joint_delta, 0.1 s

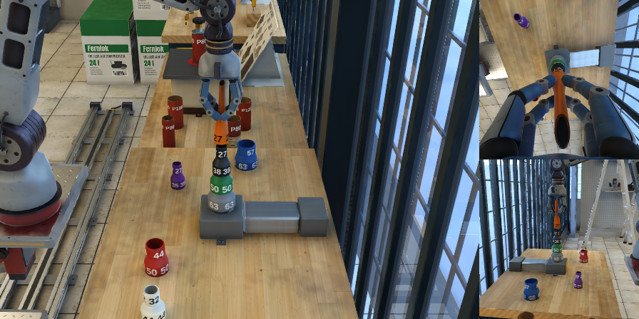R joints -1 11 99 2 69 5, 790 12 333, 2 2 -100, 100 -8 2, 7, tips 19 -12 147, 18 11 147, -18 8 146, -18 -7 146. Torso joints 362. Camera 831 -1172 896, 0 86 -50, 100 1 1

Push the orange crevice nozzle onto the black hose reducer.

R502502513505483496493t499510495i500486494m500493497r500507497
